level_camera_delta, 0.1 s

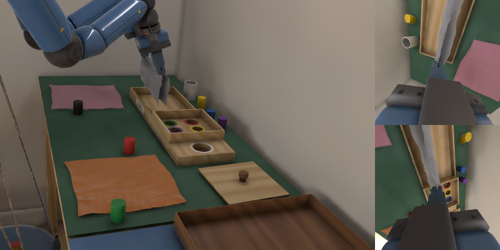R -47 385 1326, 31 94 12, 88 -33 33, 2. L -118 383 1512, 32 94 12, -88 34 -33, 2. Base. Camera 563, 4 39 92, 99 -11 0

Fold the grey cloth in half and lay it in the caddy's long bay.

R533499514500500499499 L533499514500500499498 B500500500
